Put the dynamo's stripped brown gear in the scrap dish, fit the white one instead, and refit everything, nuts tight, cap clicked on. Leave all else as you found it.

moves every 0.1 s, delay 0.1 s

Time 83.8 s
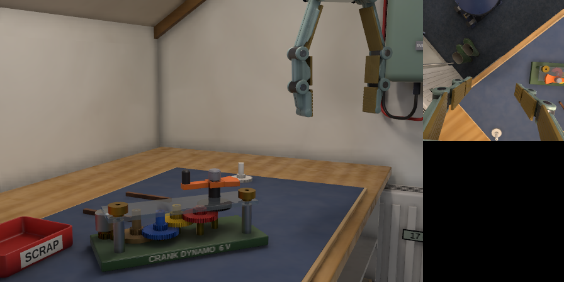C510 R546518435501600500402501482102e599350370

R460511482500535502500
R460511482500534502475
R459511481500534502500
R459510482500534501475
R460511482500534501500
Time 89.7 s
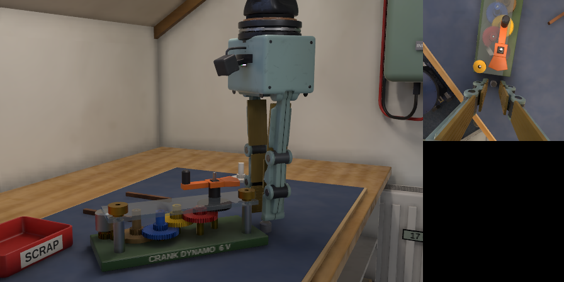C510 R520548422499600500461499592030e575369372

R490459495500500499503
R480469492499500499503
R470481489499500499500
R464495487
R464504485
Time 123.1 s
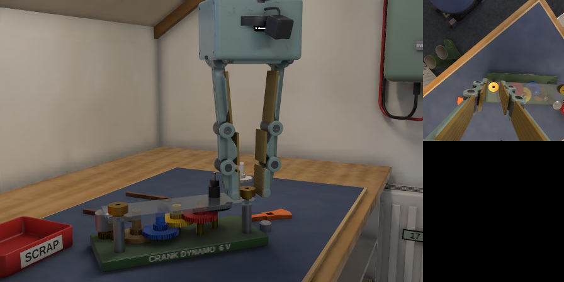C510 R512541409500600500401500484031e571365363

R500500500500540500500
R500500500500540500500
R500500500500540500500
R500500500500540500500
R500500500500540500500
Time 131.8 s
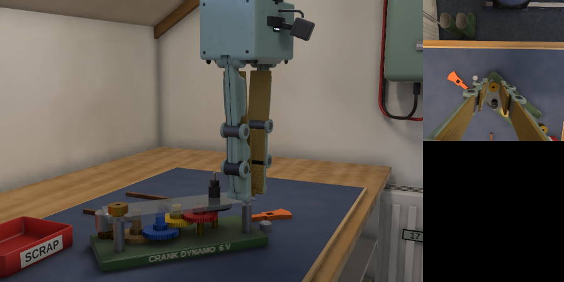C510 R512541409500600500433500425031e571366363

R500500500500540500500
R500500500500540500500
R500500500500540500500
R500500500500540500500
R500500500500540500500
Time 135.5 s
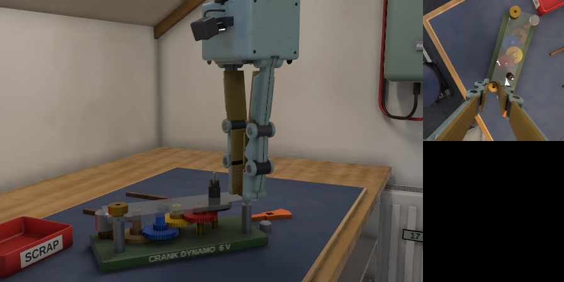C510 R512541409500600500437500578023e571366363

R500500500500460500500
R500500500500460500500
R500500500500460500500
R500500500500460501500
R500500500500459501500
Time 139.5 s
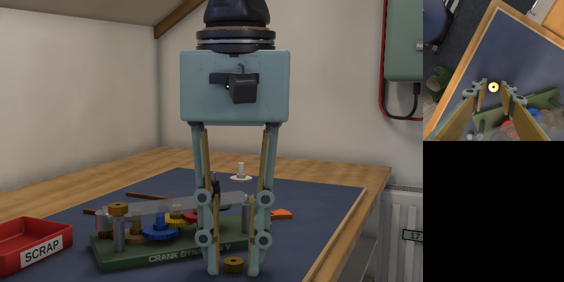C510 R506558386500600500400500507035e559372354

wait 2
R500493500500506500500
R499485501500513500500
R495477501500522500500
R491474502500529499500
R485474502500532499500
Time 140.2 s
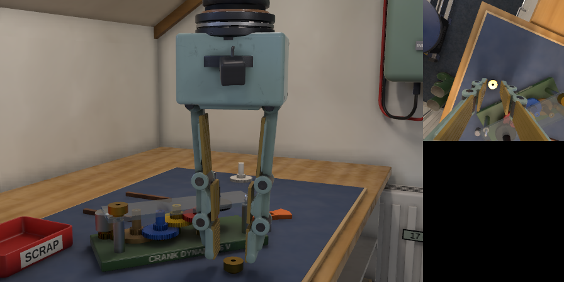C510 R505551386499600500405499532035e562367352

R480476504500533500500
R475481505499534500500
R472484505499534500500
R470488505500534500500
R469491505500534500500
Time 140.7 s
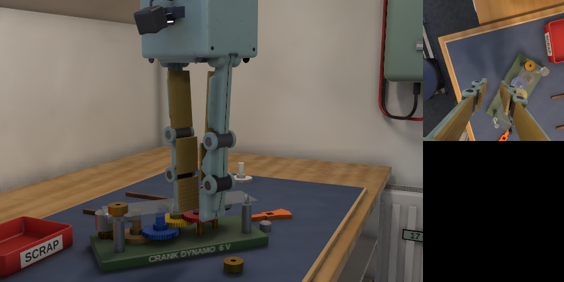C510 R493539388500600500442500582035e560367349

R469493505500533500500
R469494506501533501500
R469497506501532501500
R471499505500530501500
R477501504500522501500
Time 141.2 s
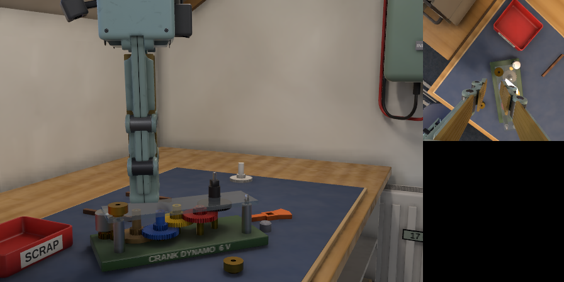C510 R476536391501600500501500600035e553375349

R485503502501514502500
R492503501501506502500
R498501500
hold
hold
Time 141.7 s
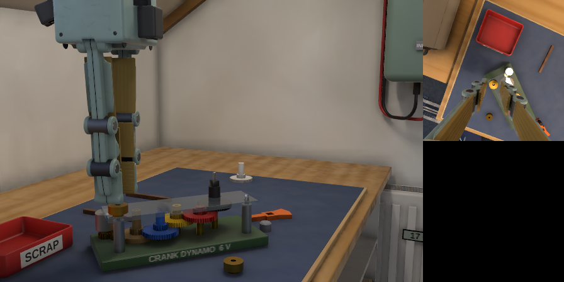C510 R470537392500600500519500598035e551378349

R500505500
R500510500
R500512501
R500509500
R500504500
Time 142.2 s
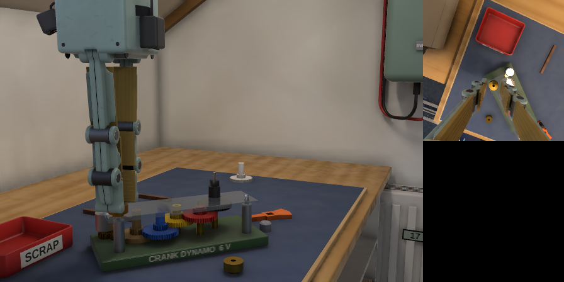C510 R470540392500600500519500598035e550380350

hold
hold
R500500500500501500479
R500500500
R500500500500500500500
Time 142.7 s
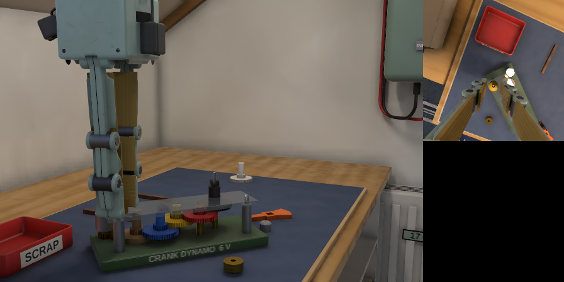C510 R470541392500600500520500598035e550380350

hold
hold
hold
hold
hold
R500500500500483500500
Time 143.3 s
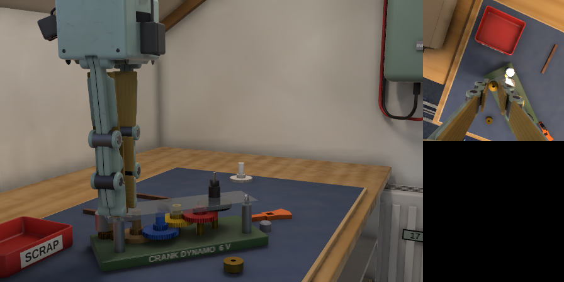C510 R470541392500600500519500598023e550380350

R500500500500466500500
R500500500500460500500
R500500500500460500500
R500500500500460500500
R500500500500460500500
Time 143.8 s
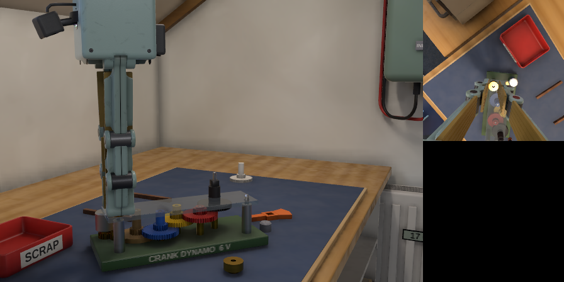C510 R470541392500600500451500587023e550380350

R500500500500460500500
R500500500500460500500
R500500500500460500500
R500500500500460500500
R500500500500460500500
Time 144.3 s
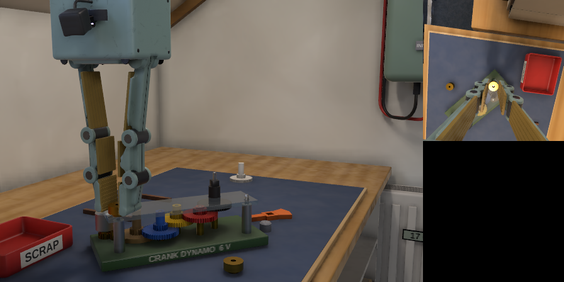C510 R470541392500600500405500530023e550380350

R500500500500460500500
R500500500500460500500
R500500500500460500500
R500500500500460500500
R500500500500460500500
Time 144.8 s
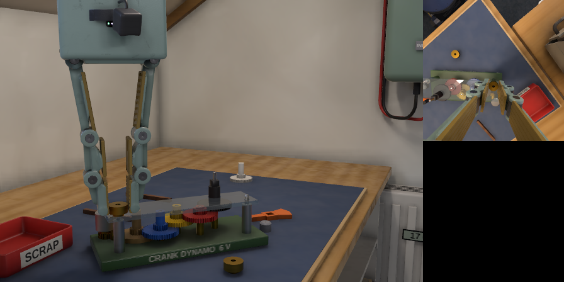C510 R470541392500600500410500456023e550380350

R500500500500460500500
R500500500500461500500
R500500500500460500500
R500500500500460500500
R501500500500460500500
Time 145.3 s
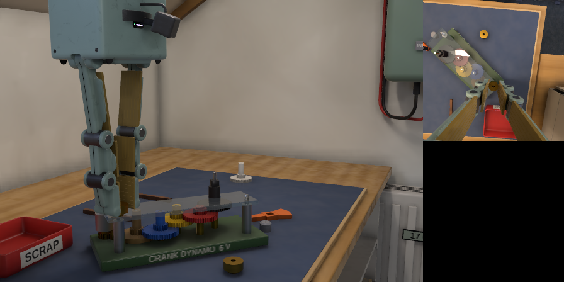C510 R470541392500600500465500406023e550380350

R501500500500460500500
R501500500500460500500
R500500500500461500500
R500500500500460500500
R500500500500460500500
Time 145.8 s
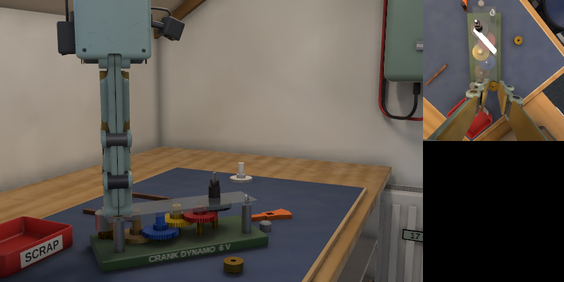C510 R470541392500600500539500408023e550380350

R500500500500460500500
R500500500500460500500
R500500500500460500500
R500500500500460500500
R500500500500460500500
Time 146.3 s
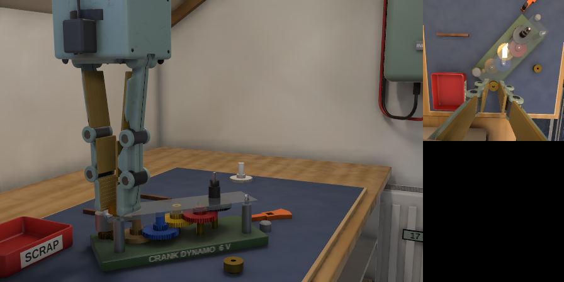C510 R470541392500600500592500460023e550380350

R500500500500460500500
R500500500500461500500
R500501500500460500500
R500501500500460500500
R500501500500460500500
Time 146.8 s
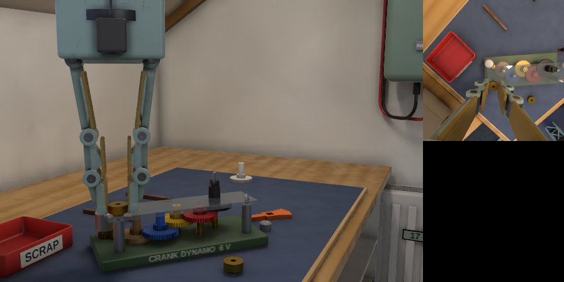C510 R470541392500600500594500533023e550380350

R500501500501460500500
R500501500501465500510
R500501500500480500508
hold
hold
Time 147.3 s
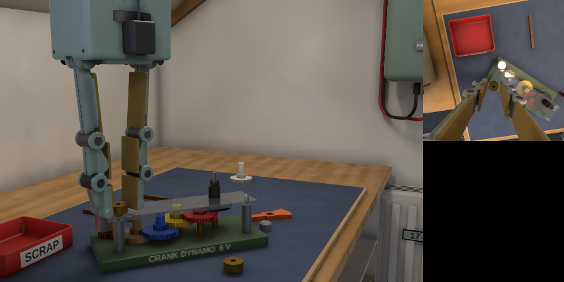C510 R470541392500600500568500574032e550380350

R500499500500506500500
R500500500500521500500
R500500500500534500500
R500500500500540500500
R500500500500540500500
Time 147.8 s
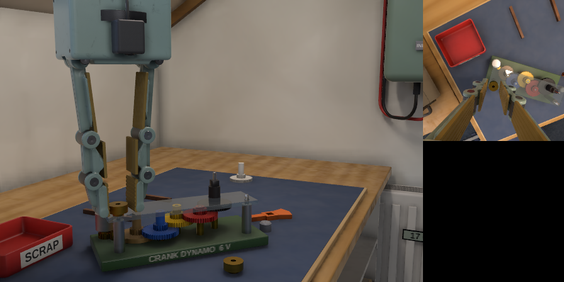C510 R470541392500600500592500538031e550380350

R500500500500540500500
R500500500500540500500
R500500500500540500500
R500500500500540500500
R500500500500541500500
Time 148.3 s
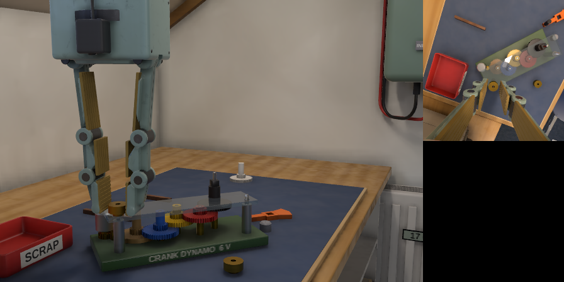C510 R470541392500600500593500464031e550380350

R500500500500541500500
R500500500500540500500
R500500500500540500500
R500500500500540500500
R500500500500540500500
